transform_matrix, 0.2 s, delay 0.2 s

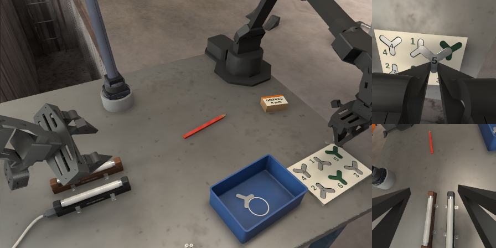R 313 -142 168, -24 68 -70, 96 4 -29, 66. L 527 380 79, 1 -3 -100, 0 100 -3, 9. Camera 740 -198 598, -62 38 -69, 52 85 0
right matrix: 0.172 0.956 -0.240 0.313 0.736 0.037 0.676 -0.142 0.655 -0.293 -0.697 0.168; gripper: 0.066
left matrix: -1.000 -0.005 0.011 0.527 -0.005 0.999 -0.032 0.380 -0.011 -0.032 -0.999 0.079; gripper: 0.009

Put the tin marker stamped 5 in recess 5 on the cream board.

right matrix: 0.171 0.956 -0.239 0.313 0.736 0.037 0.676 -0.142 0.655 -0.291 -0.697 0.168
left matrix: -1.000 0.009 0.004 0.529 0.009 1.000 -0.023 0.410 -0.005 -0.023 -1.000 0.039; gripper: 0.005
